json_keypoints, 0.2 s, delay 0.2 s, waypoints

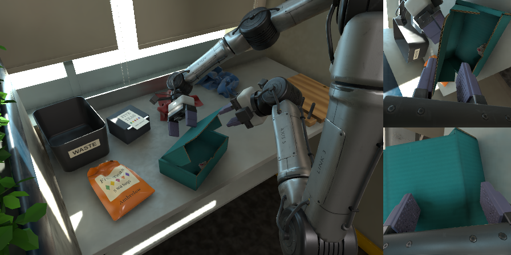R 463 98 103, -55 69 -48, 68 3 -73, 94. L 304 85 217, 76 4 -65, -65 -3 -76, 33. Camera 46 661 683, 43 -64 -64, -83 -56 1
{"right": {"points": [528.9, 15.9, 160.4, 424.4, 96.4, 144.2, 502.4, 100.1, 61.1]}, "left": {"points": [212.9, 80.3, 295.7, 286.3, 84.2, 197.2, 321.0, 85.9, 237.4]}}

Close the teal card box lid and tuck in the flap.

{"right": {"points": [527.0, 16.9, 161.1, 423.4, 98.1, 143.6, 501.9, 100.7, 61.2]}, "left": {"points": [225.4, 81.9, 302.3, 295.4, 85.5, 202.0, 328.6, 87.2, 236.7]}}
